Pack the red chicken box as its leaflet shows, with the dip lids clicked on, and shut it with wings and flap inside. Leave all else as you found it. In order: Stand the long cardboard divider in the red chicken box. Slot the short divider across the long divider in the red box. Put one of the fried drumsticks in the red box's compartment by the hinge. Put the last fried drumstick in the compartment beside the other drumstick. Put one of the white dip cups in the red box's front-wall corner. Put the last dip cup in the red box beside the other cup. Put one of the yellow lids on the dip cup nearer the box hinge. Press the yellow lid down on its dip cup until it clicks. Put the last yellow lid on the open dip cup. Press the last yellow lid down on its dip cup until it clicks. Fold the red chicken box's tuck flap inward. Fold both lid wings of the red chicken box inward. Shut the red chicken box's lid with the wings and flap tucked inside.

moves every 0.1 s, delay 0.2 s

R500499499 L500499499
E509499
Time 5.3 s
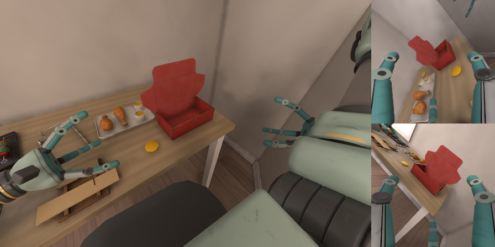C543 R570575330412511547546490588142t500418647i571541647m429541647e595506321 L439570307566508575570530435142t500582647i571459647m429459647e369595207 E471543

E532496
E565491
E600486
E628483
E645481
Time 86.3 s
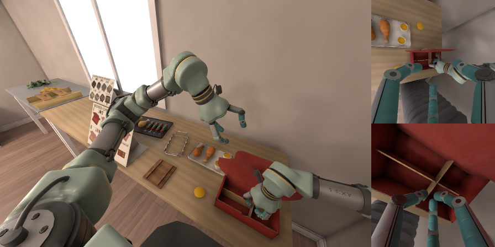C535 R571644309504600507586500449011t500479647i509505647m492505647e620567262 L534569337557582501582443504064t500553647i529483647m471483647e444559350 E530535

R500426495507500506500 L499518541481469510500
R500422498510499508500 L499519542481468511500
R501421504511499509500 L499520542482467512500e516503501
R502424515512499509500 L498521543483466512500e517501501
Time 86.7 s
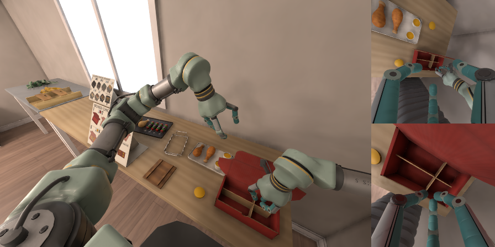C535 R571626309501599512586505450011t500479647i509505647m492505647e624556258 L534574348549587499582454536064t500553647i529483647m471483647e445559350 E530535

R503429527513499510500 L498522542484465512500e520500501
R503438541513499510500 L497523543485465512500
R504446552513498510500 L496523542486464512500
R504458562513498510500 L496524542487464512500
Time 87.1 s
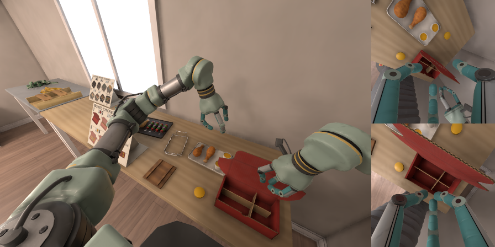C535 R571602313491597524585520452011t500479647i509505647m492505647e627545251 L533582362538592497566475571064t500553647i529483647m471483647e450560351 E530535

R505468568514499510500 L495524541488464512500
R505480569513499510500 L493525540490464513500
R505488566513499509500 L491526538491464513500
R504495554511499507500 L488527536492463513500
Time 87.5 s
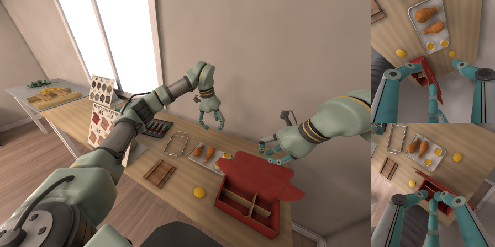C535 R572587332480591537583536458011t500479647i509505647m492505647e625543254 L532590376527596495534496594064t500553647i529483647m471483647e457559350 E530535

R503499539508500505500 L486528534493463513500
R501500521 L482529530494463513500
L479529526495463514500
R500499501 L473529520497463514500
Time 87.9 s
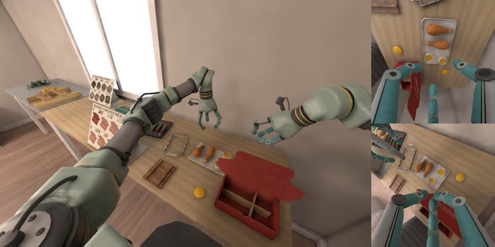C535 R573584351471583547580548464011t500479647i509505647m492505647e620548261 L528599389515599493493508599064t500553647i529483647m471483647e465558349 E530535

R500498499501500500500e498502502 L469528513498463514500e514503497
Re498504503 L465526504499462514500
L462522496500462514500
L460518487501462514500
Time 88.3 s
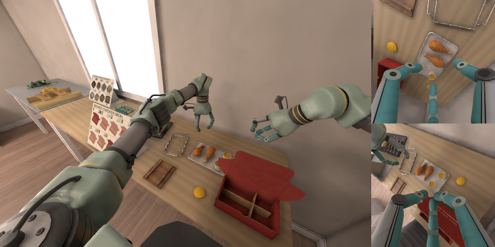C535 R573584354471582549579550464011t500479647i509505647m492505647e620549262 L520609397503600491452509587064t500553647i529483647m471483647e471559349 E530535

L459515480501463514500e468506504
R499499498 L460512474502463514500e465502503
L461508470503463515500e467498502
L464505468504464514500e469499501
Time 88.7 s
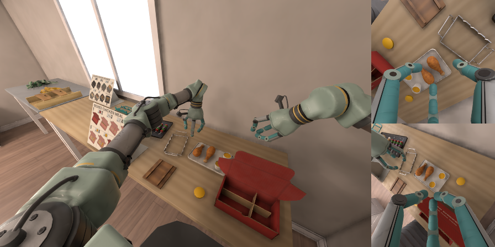C535 R573584354471582549579550464011t500479647i509505647m492505647e620549262 L507616395492599490420499560064t500553647i529483647m471483647e462561350 E530535

L468503468505467514500e474498500
L475501474504473511500
L482500480503481508500
L490499488501489505500
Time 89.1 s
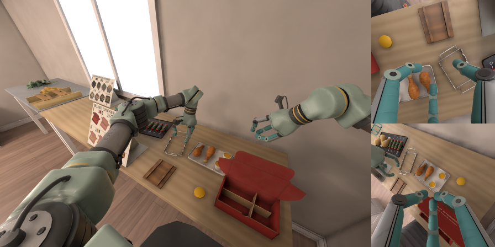C535 R573584354471582549579550464011t500479647i509505647m492505647e620550263 L495619385480597489404483524064t500553647i529483647m471483647e450561350 E530535

L495499493501495502500
hold
hold
L500498499
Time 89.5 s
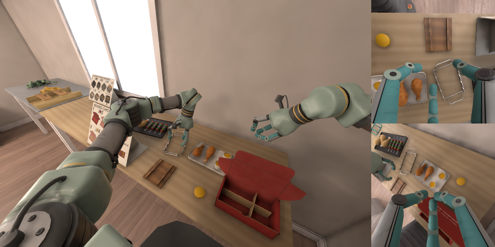C535 R573584354471582549579550464011t500479647i509505647m492505647e620549263 L491618381475596487403476507064t500553647i529483647m471483647e446560350 E530535

hold
B500500497
B501500487
B503501472
B504502457
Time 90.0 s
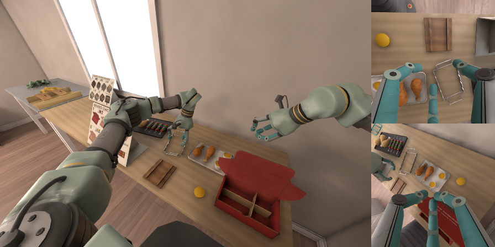C535 R573584354471582549579550464011t500479647i509505647m492505647e620549263 L490618381475596488403476507064t500553647i529483647m471483647e445560350 E530535

B505502444
B506502434
B507502426
B507502422
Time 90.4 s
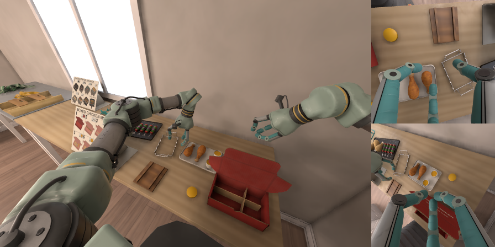C535 R573584354471582549579550464011t500479647i509505647m492505647e620549263 L491619381475596487403476507064t500553647i529483647m471483647e446560350 E530535

B506502421
B506502423
B506502429
B506501438
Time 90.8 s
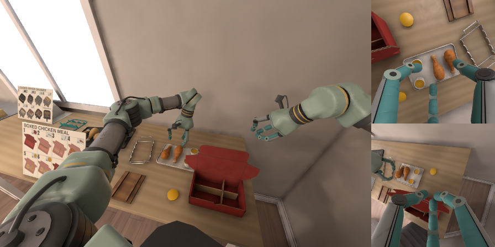C535 R573584354470582549579550464011t500479647i509505647m492505647e620549262 L491619380475596487403476507064t500553647i529483647m471483647e445560349 E530535

B505501449
B503501462
B502501477
hold
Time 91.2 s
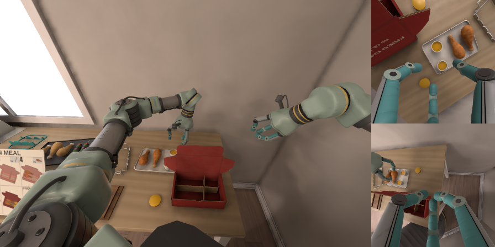C535 R573583354470582549579550464011t500479647i509505647m492505647e620549263 L490618381475596487403476507064t500553647i529483647m471483647e445560350 E530535

hold
hold
hold
hold
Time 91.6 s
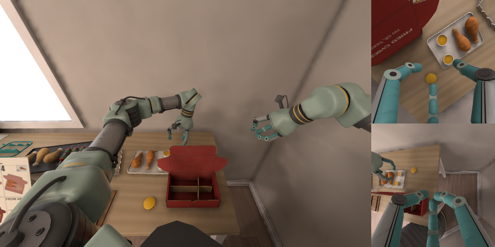C535 R573584354470582549579550465011t500479647i509505647m492505647e620549262 L490618381475596488403476507064t500553647i529483647m471483647e445560350 E530535

hold
hold
hold
hold
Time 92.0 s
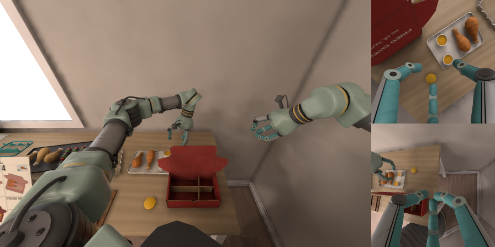C535 R573584354471582549579550464011t500479647i509505647m492505647e620549263 L491618381475596488403476507064t500553647i529483647m471483647e445560350 E530535

L492501499t500494500i503498500m497498500
L484504501t500488500
L468509503t500488500i502499500
L454513505t500500499i499501500m501500500
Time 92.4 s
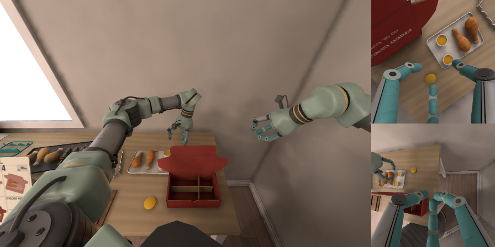C535 R573584354471582549579550464011t500479647i509505647m492505647e620549263 L490619381475596488403476507064t500549647i531482647m469482647e445560350 E530535

L440517507t500498499i494504498m506504498
L432519508t500495500i501500500m499500500
L428520509t500495500i497502499m503502499
L427521509t500491498i492505497m508505497
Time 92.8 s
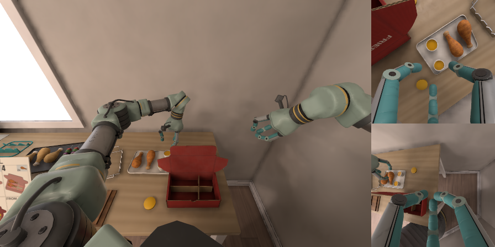C535 R573584354471582549579550464011t500479647i509505647m492505647e620549263 L475623383475596488403476507057t500543646i529484646m471483646e435562348 E530535

L427521509t500498500i502498500m498498500
L429521509m495497501
L433522508i507496502
L439525507
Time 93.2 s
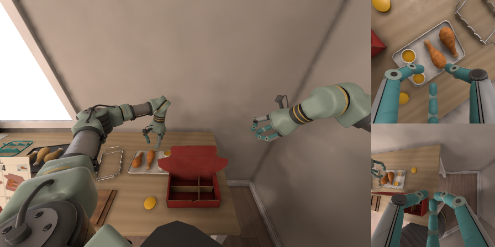C535 R573584354471582549579550464011t500479647i509505647m492505647e620549263 L452631386475596487403476507049t500535646i527484645m473484645e419565343 E530535

L453528505
L467529503
L483525501
L492519500
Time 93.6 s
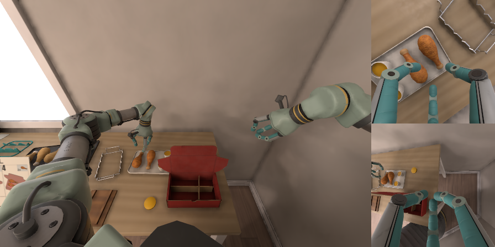C535 R573584354471582549579550464011t500479647i509505647m492505647e620549263 L433640389475596487403476507057t500537646i532482646m468482646e410568338 E530535

L498511499
hold
hold
hold
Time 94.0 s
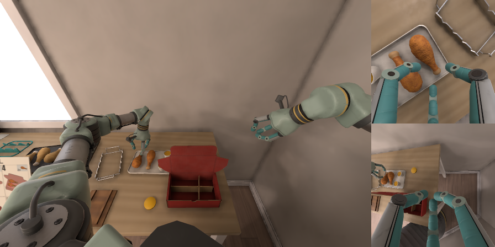C535 R574584354471582549579550464011t500479647i509505647m492505647e620549262 L430646389475596487403476507057t500537646i532482646m468482646e409571337 E530535

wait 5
L501503499
L501511499
L501522499
L501529499
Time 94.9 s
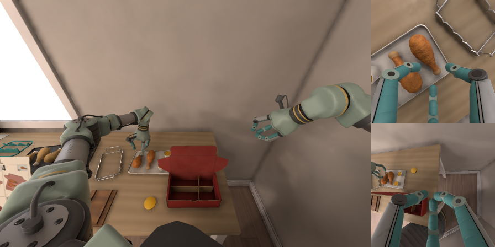C535 R573584354471582549579550464011t500479647i509505647m492505647e620549263 L430646389475596488403476507057t500537646i532482646m468482646e410572337 E530535

L501529499
L501524499
L501516499
L500510498
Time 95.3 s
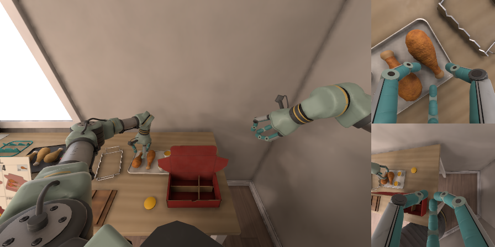C535 R573584354471582549579550464011t500479647i509505647m492505647e620549263 L430655390475596487403476507057t500537646i532482646m468482646e412576337 E530535

hold
hold
L500500498500499500500m499499501
hold
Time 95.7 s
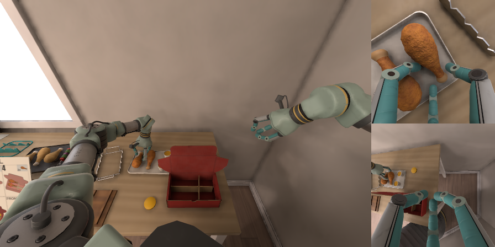C535 R573584354471582549579550464011t500479647i509505647m492505647e620549263 L430659390475596488403476507057t500537646i532482646m469482646e413579338 E530535

hold
hold
Lt500495500i496502500m503501501
hold
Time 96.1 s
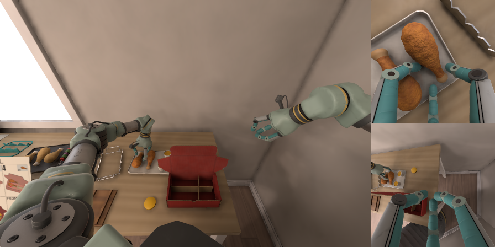C535 R573584355471582549579550464011t500479647i509505647m492505647e620549263 L430660390476596488403476506056t500537646i532482646m469483646e413579338 E530535

Lt500495500i496502500m503502501
Lt500495500i496502500m504502500
Lt500495500i496502500m504502500
Lt500495500i496502500m504502500
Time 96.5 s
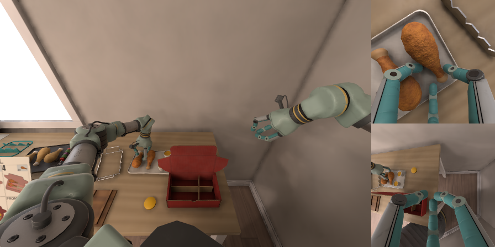C535 R573584355471582549579550464011t500479647i509505647m492505647e620549263 L430660390476596488403476506047t500531646i528484646m472485646e413579338 E530535

Lt500495500i496502500m504502500
Lt500495500i496502500
Lt500501500i496503500m503502500
Lt500501500i496503500m503502501
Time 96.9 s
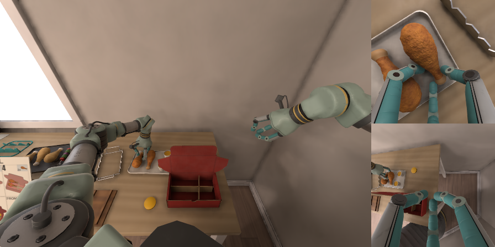C535 R573584354471582549579550464011t500479647i509505647m492505647e620549263 L430660390476596487403476506037t500525647i524486647m477487646e414579337 E530535

Li496503500m504502501
Li496503500m504502500
Li495503500m501500500
Li495503500
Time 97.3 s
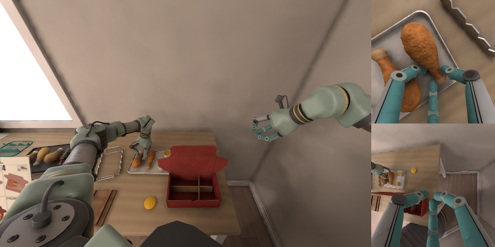C535 R573584354471582549579550464011t500479647i509505647m492505647e620549263 L430660390475596487403476506032t500526647i520488647m480489647e414579338 E530535

Li495503500
Li495504500
Li495504500
Li494504499
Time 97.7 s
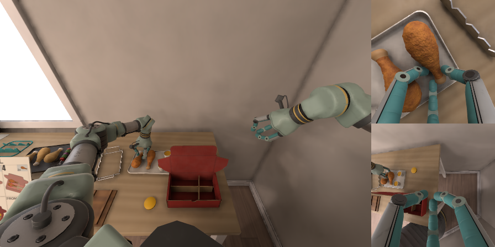C535 R573584354471582549579550464011t500479647i509505647m492505647e620549263 L430660390476596487403476506028t500526647i515491647m481488647e414579338 E530535

Li494504499
Li494504499
Li494504499
Lt500498499i498503498m502502499
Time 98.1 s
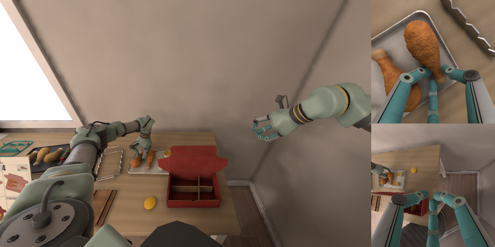C535 R573584354471582549579550464011t500479647i509505647m492505647e620549263 L430660390475596487403476506025t500527647i510493648m481488647e414579338 E530535

Lt500493497i493506494m508505496
Lt500488495i487509490m514508493
Lt500485495i485510490m516509492
L500498498t500488496i491508494m508506496
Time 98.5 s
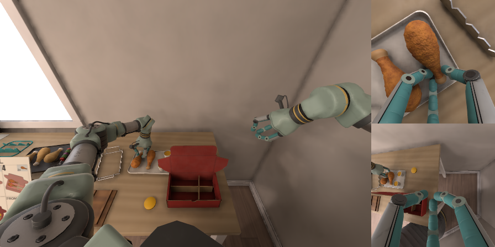C535 R573584354471582549579550464011t500479647i509505647m492505647e620549263 L430660390475596487403476506019t500526646i505495645m484490646e414579338 E530535

Lt500491497i495507496m503503498
hold
hold
L500496498m504503498
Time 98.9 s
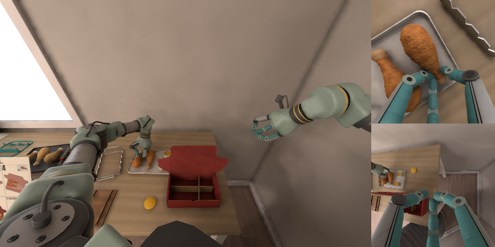C535 R573584354471582549579550464011t500479647i509505647m492505647e620549263 L430660390475596487403476506012t500524646i502495644m489493643e414579337 E530535

L500493498
L500486498
L500477499
L500463499
L501451499500501499500
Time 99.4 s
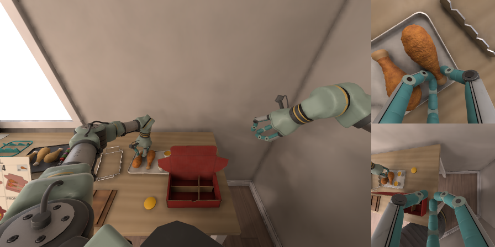C535 R573584354471582549579550464011t500479647i509505647m492505647e620549263 L430659390475596487403476506012t500524646i502495644m489493643e413578337 E530535

L504444497499504498500t500490496i493508494m505504497
L509444496499509496500t500489496i492509493m507505496
L517451495498517493500t500488495i490510492m509506495
L524459494498525490500
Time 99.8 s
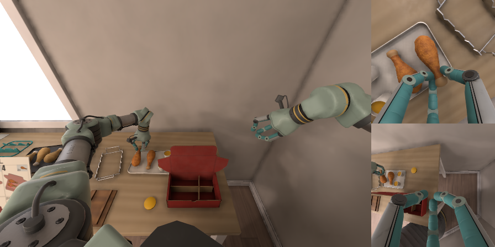C535 R573584354471582549579550464011t500479647i509505647m492505647e620549262 L430646390476596488403477507012t500524646i501495644m489493643e410571337 E530535

L531468493498532488500t500487495
L534473492499535487500
L536476492500537487500
L537478492501537487500i490511492
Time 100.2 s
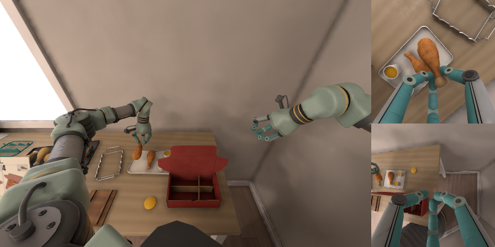C535 R574584354471582549579550464011t500479647i509505647m492505647e620549263 L437632389483598491406486530012t500524646i501495644m489494643e407565336 E530535

L539479492502538487500
L539481491504538487500
L540483491505538488500
L540484491506538488500
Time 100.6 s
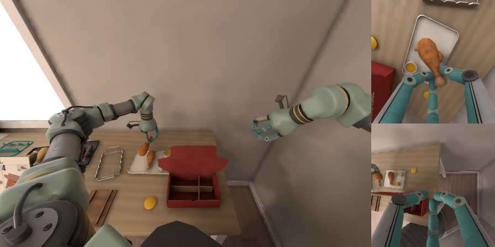C535 R573584354471582549579550464011t500479647i509505647m492505647e620549263 L449625387495600496425499566012t500523646i501495644m489493643e405563335 E530535

L541486491507538489500
L541487492508538490500
L542490492510538490500
L542492491511537491500
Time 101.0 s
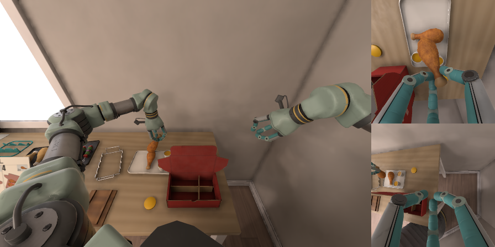C535 R573584354471582549579550464011t500479647i509505647m492505647e620549263 L462621385508600502459502591012t500523646i501495644m489493643e405562335 E530535

L542494491513537491500
L542496491513536492500
L540498491514535492500
L538499492513532493500
